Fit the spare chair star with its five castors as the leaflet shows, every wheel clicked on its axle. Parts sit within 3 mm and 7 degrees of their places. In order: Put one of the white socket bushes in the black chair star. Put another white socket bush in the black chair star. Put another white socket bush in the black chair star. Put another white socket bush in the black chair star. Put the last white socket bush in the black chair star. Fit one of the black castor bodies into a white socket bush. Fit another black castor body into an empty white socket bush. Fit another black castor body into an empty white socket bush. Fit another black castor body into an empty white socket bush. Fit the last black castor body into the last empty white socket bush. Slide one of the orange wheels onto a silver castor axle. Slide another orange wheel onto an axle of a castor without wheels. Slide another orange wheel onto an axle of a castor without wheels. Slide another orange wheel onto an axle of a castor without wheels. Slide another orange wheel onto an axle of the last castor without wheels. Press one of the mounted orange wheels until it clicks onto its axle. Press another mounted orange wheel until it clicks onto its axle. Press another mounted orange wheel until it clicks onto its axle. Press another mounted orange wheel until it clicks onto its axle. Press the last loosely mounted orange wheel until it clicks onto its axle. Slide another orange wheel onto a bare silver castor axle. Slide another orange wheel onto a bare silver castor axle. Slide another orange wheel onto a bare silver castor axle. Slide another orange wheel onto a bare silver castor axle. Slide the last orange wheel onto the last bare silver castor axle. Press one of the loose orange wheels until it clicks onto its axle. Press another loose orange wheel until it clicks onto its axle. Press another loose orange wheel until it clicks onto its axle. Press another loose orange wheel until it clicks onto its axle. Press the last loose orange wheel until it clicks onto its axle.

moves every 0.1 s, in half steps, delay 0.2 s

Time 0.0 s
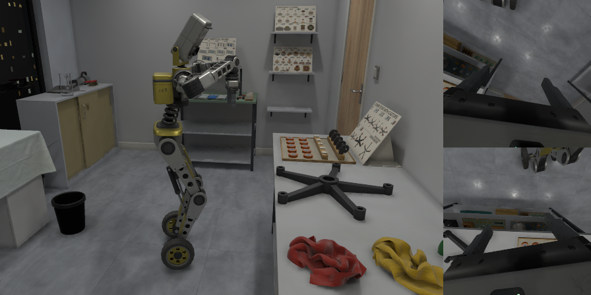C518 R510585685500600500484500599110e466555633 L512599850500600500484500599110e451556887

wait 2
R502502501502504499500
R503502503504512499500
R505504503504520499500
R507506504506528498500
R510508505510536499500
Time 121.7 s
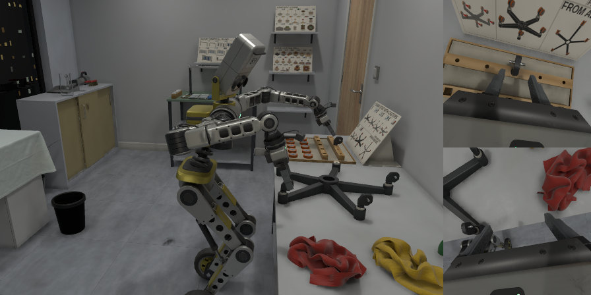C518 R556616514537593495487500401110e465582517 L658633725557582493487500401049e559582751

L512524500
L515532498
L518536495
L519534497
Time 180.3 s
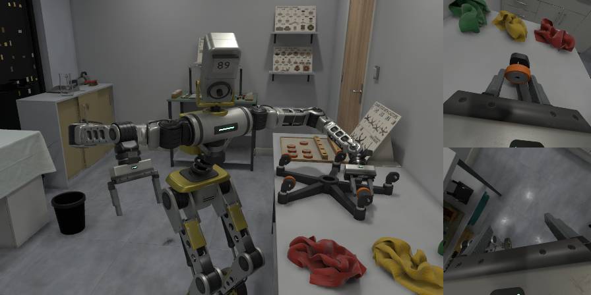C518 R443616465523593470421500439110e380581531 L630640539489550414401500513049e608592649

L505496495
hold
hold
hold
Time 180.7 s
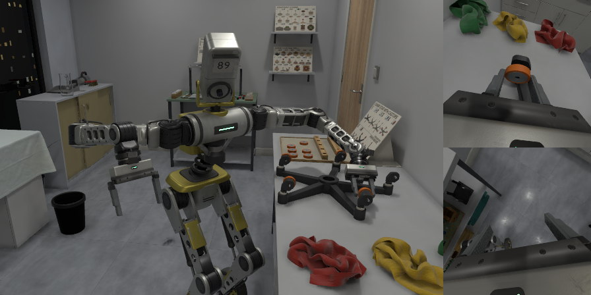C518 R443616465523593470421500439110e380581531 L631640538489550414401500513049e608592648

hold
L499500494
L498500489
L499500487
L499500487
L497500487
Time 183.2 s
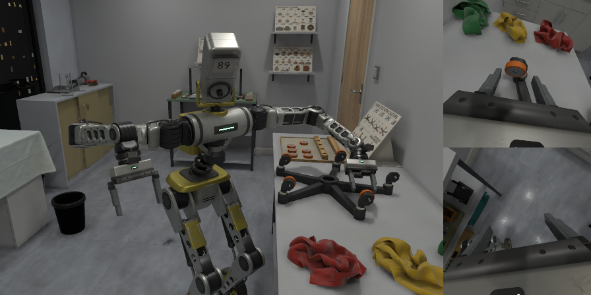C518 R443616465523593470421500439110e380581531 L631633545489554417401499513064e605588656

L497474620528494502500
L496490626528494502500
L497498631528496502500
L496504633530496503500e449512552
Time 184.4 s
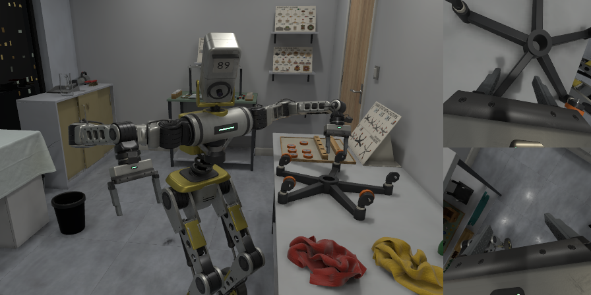C518 R443616465523593470421500439110e380581531 L629627626494592462400492496068e574590690

L496502634530496503500
L496502634532494503500e464462514
L495500636532494503500e464444512
L495500636530494503500e467446509
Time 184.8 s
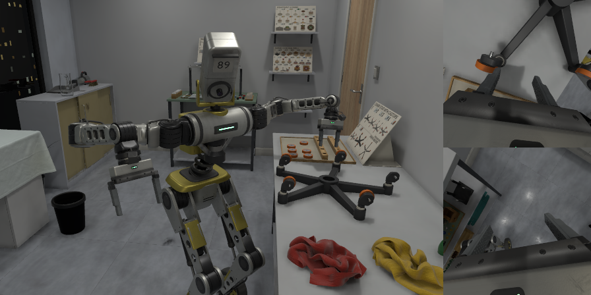C518 R443616465523593470421500439110e380581531 L628628655494598482401492490068e565586694

L496498634531496501500e474466506
L496500634531496501500
L496500634530494503500
L496500634530494503500
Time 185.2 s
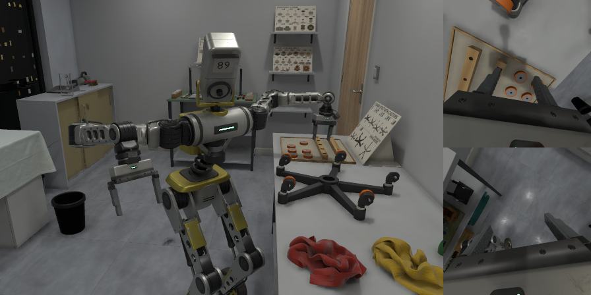C518 R443616465523593470421500439110e380581531 L627628681492600502401493485068e561579695

L496502633531494501500
L495508630531494501500e502496499
L496516626528496502500e507506497
L497532620526496502500
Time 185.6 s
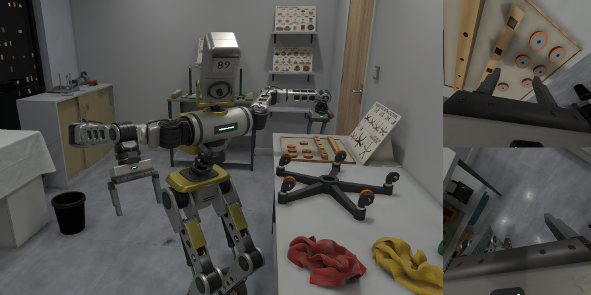C518 R443616465523593470421500439110e380581531 L625628713490596525403496478068e559574695

L497546612526496502500
L496554596522496501500
L499556576516498500500
L499546549511500498500
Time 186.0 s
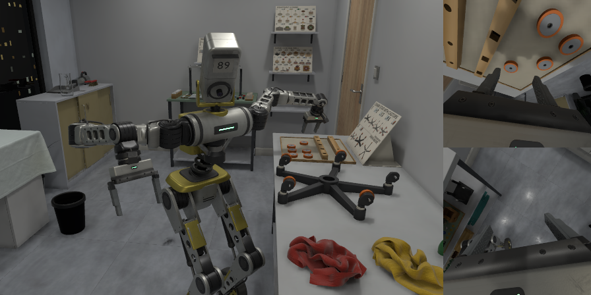C518 R443616465523593470421500439110e380581531 L624635738487590542403498474068e563577694

L500530525506500499500
L502514509
hold
hold
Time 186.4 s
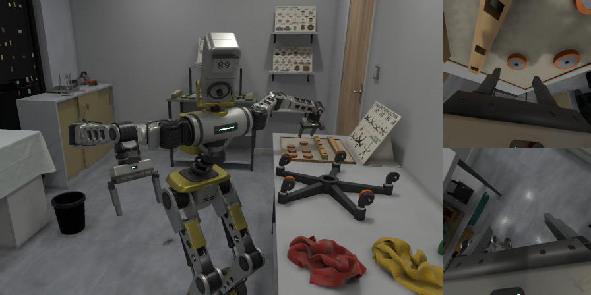C518 R443616465523593470421500439110e380581531 L623643747486587548404500473068e566580693

hold
hold
L500506502
L499514506
L498526510
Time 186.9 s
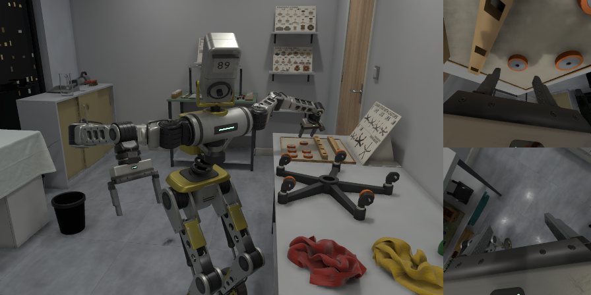C518 R443616465523593470421500439110e380581531 L623644747486587548404500473068e566581693

L497536514e504526499
L496538516
L497538514
L496528509
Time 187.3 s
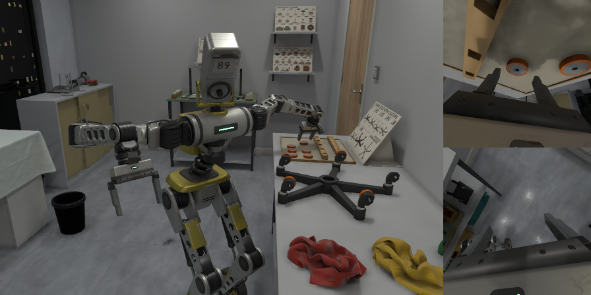C518 R443616465523593470421500439110e380581531 L623651750486587548404500473068e567585693

L498516508500500500460
L499506504500500500460
L500502502500500500460
L500502500500500500490
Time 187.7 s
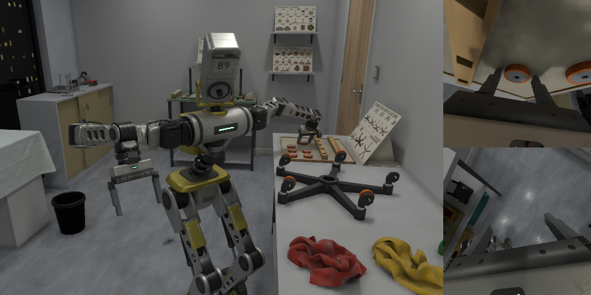C518 R443616465523593470421500439110e380581531 L622655752486587548404500473049e569588692

L500502500500500500490
L500502500500500500490
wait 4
L500492498
L501478494498502500500
L506452483495502497500
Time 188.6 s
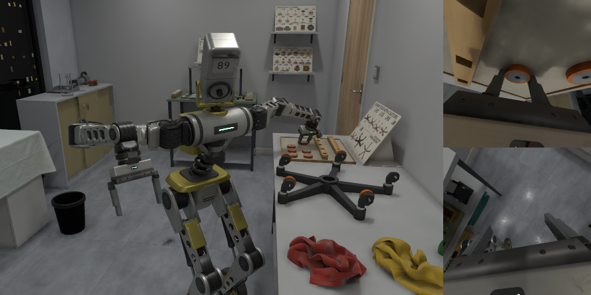C518 R443616465523593470421500439110e380581531 L622655752486587548404500473049e569588693

L512430468491504496500
L520416449487506495500
L527410434481508494500e487464503
L533420419477510493500e489478502
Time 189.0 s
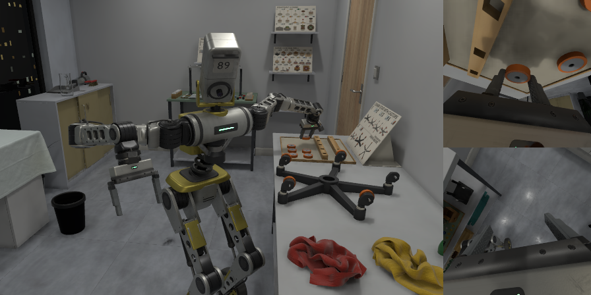C518 R443616465523593470421500439110e380581531 L625641745491590543403501476049e564580694

L535436410473512492500
L542458397469514491500
L544476387467516490500
L549490378466516488500e513518499
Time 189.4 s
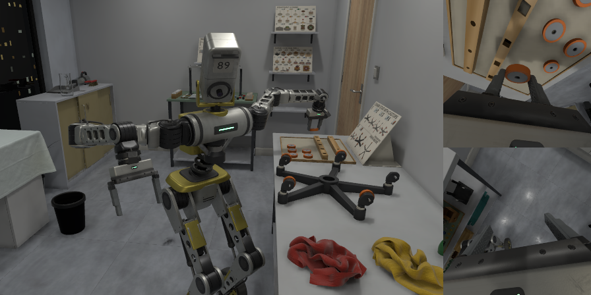C518 R443616465523593470421500439110e380581531 L633627726500597526401504484049e563576694

L550498374464516488500e517528498
L550502372462516487500e522528495
L550502372462516487500e527528492
L550498372464516488500
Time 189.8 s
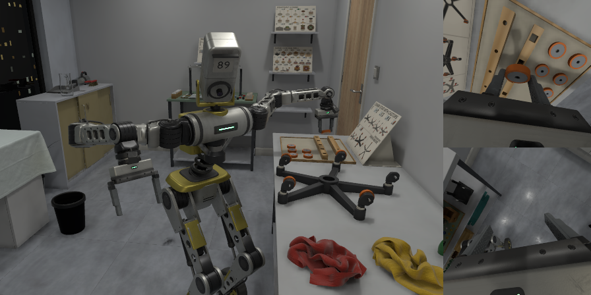C518 R443616465523593470421500439110e380581531 L642625703509600503401509494049e565579694

L550498372464518488500
L548498372464518488500
L548496373464516488500
L548496373462516487500e537524480
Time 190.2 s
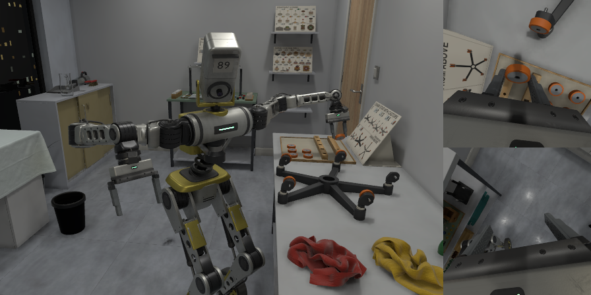C518 R443616465523593470421500439110e380581531 L652625675516595475402517503049e571584691

Re500504498 L548496373462516487500e539526474
L548494373464516486500
L545494375464516486500
L544500379464516488500
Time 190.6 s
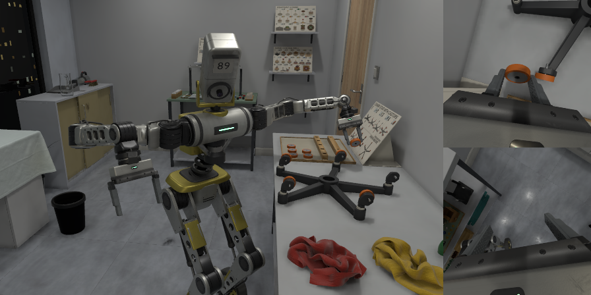C518 R443616465523593470421500439110e380582530 L663624648520583448404528508049e580588686

L544504381464516488500
L543518387468516488500
L539534394470514489500
L535552403472512489500
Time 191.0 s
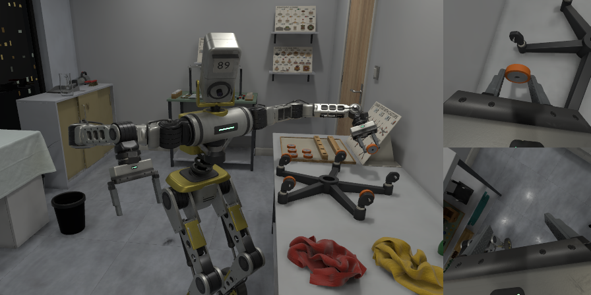C518 R443616465523593470421500439110e380582530 L673625618518562424409540511049e593589675

L530562416476510490500
L524558432481506492500
L515548446487504495500
L506530458
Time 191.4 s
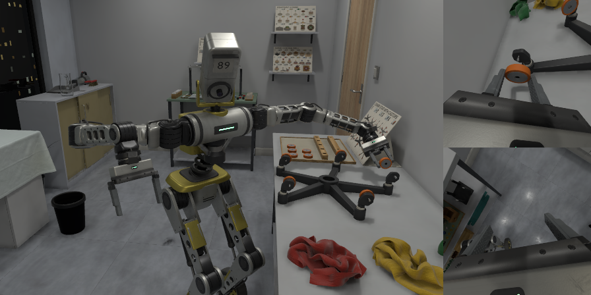C518 R443616465523593470421500439110e380582530 L680636599515546412413548510049e603589660

L501512469499502498500
L499502479
L499500487500500500500
hold
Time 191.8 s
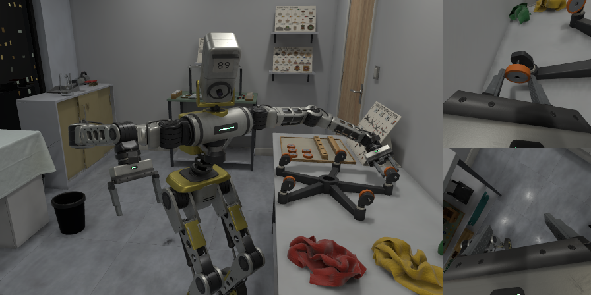C518 R443616465523593470421500439110e380582530 L680640592515543411414550510049e606591654

hold
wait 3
L501500494
L502500490
L502500492
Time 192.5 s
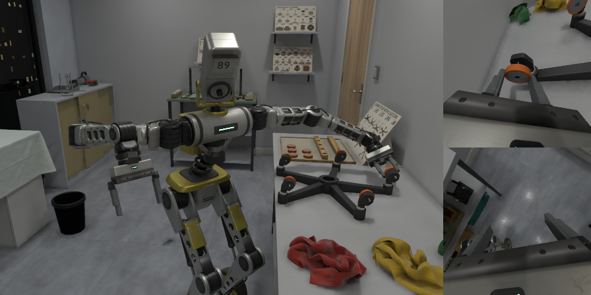C518 R443616465523593470421500439110e380582530 L680640592515543411414550510049e606591654

hold
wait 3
L499500498
L499498496
L500498492
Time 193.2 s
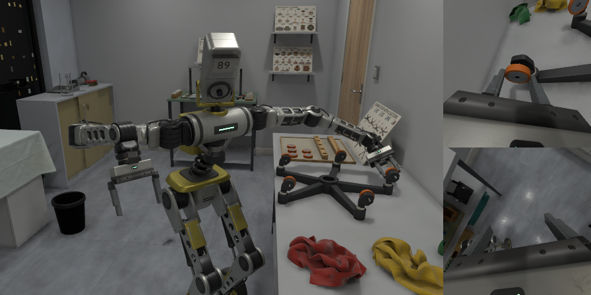C518 R443616465523593470421500439110e380582530 L681640590515543411414550510049e606591653

L499498487
L498500483
L498498483
hold
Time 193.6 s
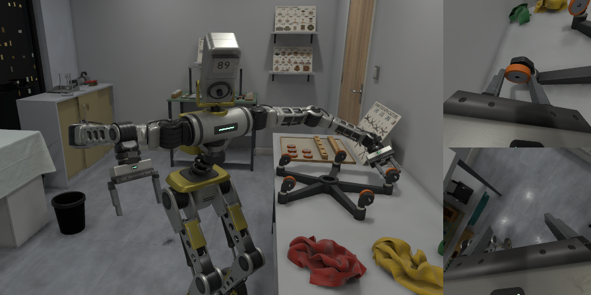C518 R443616465523593470421500439110e380582530 L680640588515543411414550510049e606591653

hold
L500500500
hold
hold
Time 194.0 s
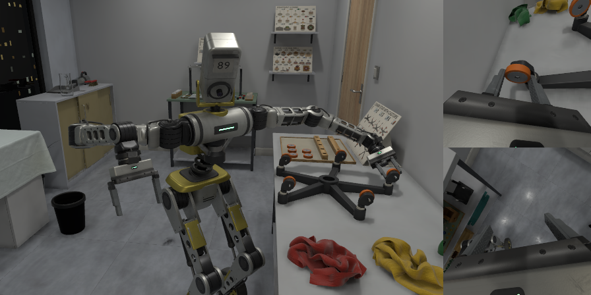C518 R443616465523593470421500439110e380582530 L680639586515543411414550510049e606591653

hold
L500500500500500500515
hold
hold
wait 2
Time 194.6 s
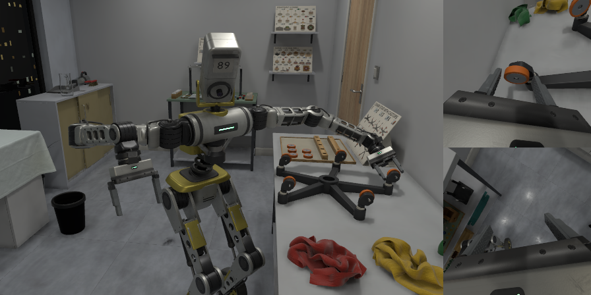C518 R443616465523593470421500439110e380582530 L680639586515543411414550510064e606591653

hold
L498496510
L497490520
L494480534500498502500
L493470541499492504500
L493452529498478510500
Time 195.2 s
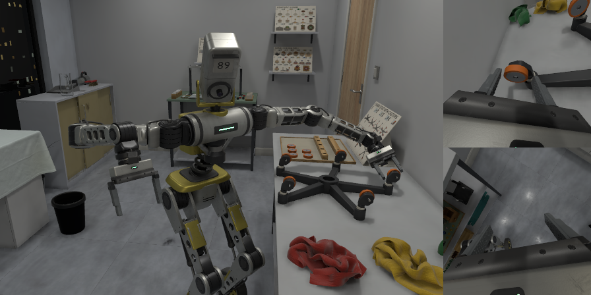C518 R443616465523593470421500439110e380582530 L680638589515543411414550510064e605590656

L493442511498464516500
L495442495498456518500
L499446487496452518500
L499456485496454518504
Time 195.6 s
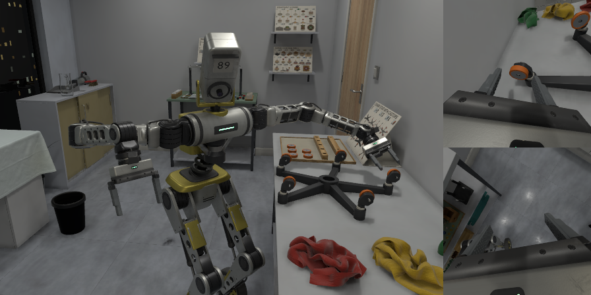C518 R443616465523593470421500439110e380582530 L678630594525544414410543496064e599588667

L496468489496460516500
L496478489496464516500
Re502500500 L498484489496464516500e497480503
L496492489496464516500
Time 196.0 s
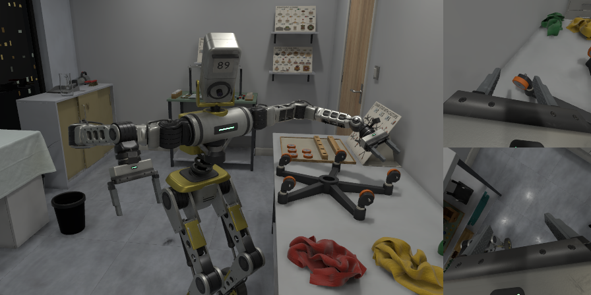C518 R443616465523593470421500439110e380582530 L678620591547546425412532465068e593588674

L496498491497464514500
L498500491497464514500
L496504491496460516500
L494512488496452519500
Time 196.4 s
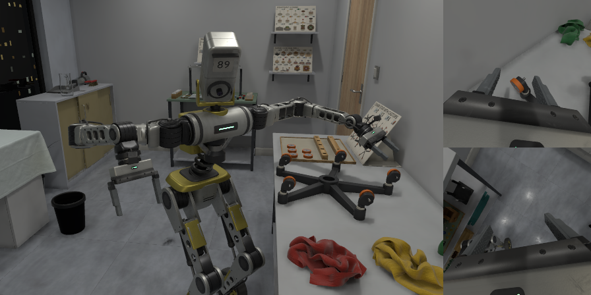C518 R443616465523593470421500439110e380582530 L677618589560550437421522443068e593585674

L493520488495444523500
L491530486495438523500
L489540487495438523500
L489546487495444521500
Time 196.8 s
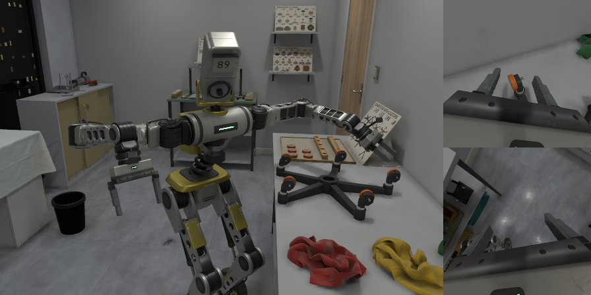C518 R443616465523593470421500439110e380582530 L675621586571560462447509416068e599587667

L492544490496454518500
L494532492497468514500
L495520497498480508500
hold
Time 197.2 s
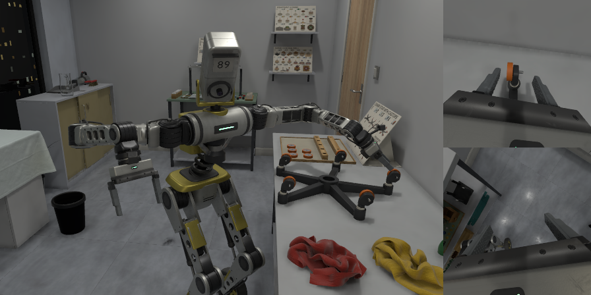C518 R443616465523593470421500439110e380582530 L673630584571569487481501402068e605589656

hold
hold
L500500500
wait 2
L504504499
L511510498
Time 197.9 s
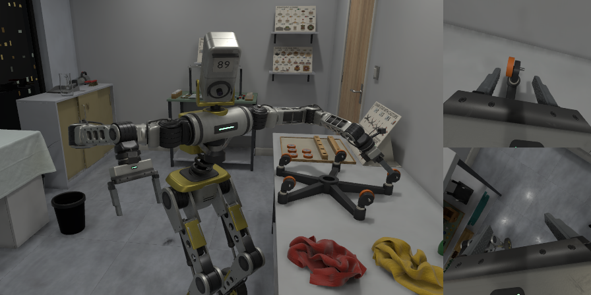C518 R443616465523593470421500439110e380582530 L673631583570570491487500401068e606590655

L519522498
L527528498
L531532497
L530530497500498500500
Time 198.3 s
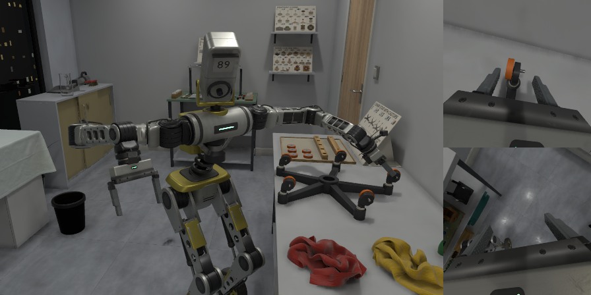C518 R443616465523593470421500439110e380582530 L677635583570570491487500401068e606591653

L523522497
L515514497500500500460
L506506499500500500460
L500502498500500500460
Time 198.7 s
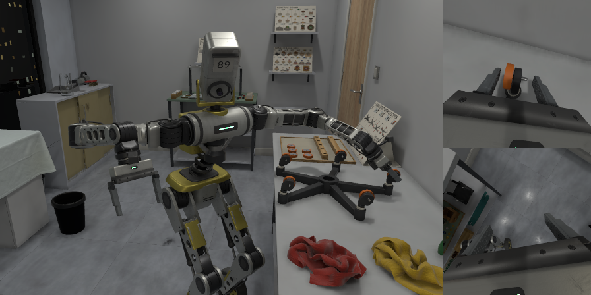C518 R443616465523593470421500439110e380582530 L681640582570570491488500401063e607592650

L500502498500500500460
L500502498500500502460
L500502498500500502460
hold
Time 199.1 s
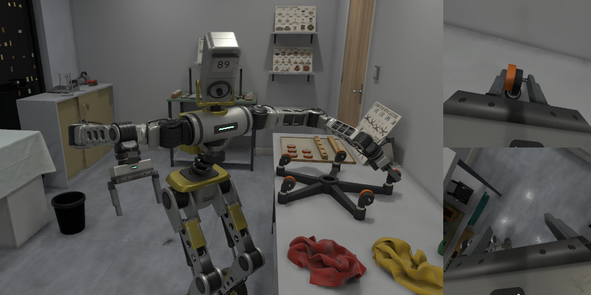C518 R443616465523593470421500439110e380582530 L682640582570570491488500401042e608593649

hold
hold
hold
L498502500500500500520
hold
